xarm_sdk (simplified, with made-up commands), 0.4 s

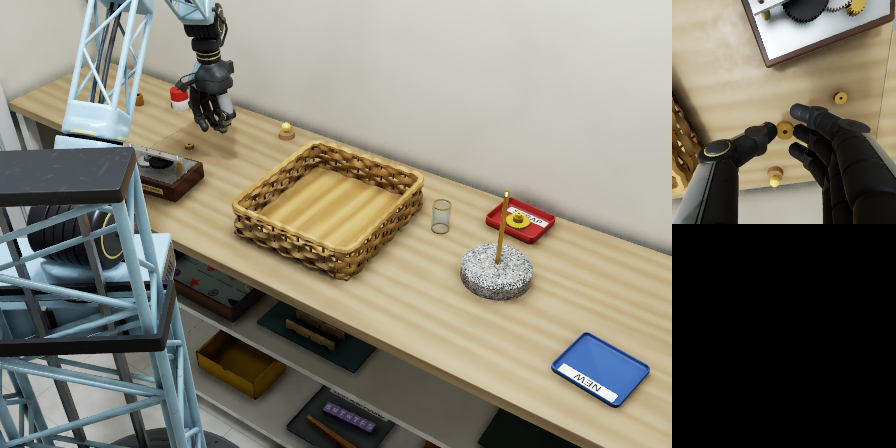R 745 -147 923, 1 0 -100, 76 65 1, 20, tips 0 -21 175, 30 16 177, 0 22 179, -30 19 177. Base. Camera -990 -424 1887, 80 -1 -60, -3 -100 -2
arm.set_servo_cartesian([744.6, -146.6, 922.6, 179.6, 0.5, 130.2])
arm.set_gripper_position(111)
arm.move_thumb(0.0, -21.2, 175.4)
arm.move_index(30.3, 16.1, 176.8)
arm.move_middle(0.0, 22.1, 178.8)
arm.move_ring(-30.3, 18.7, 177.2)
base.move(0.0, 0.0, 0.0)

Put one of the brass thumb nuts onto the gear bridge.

arm.set_servo_cartesian([719.3, -127.5, 945.4, 179.9, 0.4, 178.2])
arm.set_gripper_position(27)
arm.move_thumb(0.0, -16.9, 174.3)
arm.move_index(30.3, 15.8, 176.7)
arm.move_middle(0.0, 15.0, 176.7)
arm.move_ring(-30.3, 18.3, 177.1)
base.move(0.1, 0.0, 0.0)
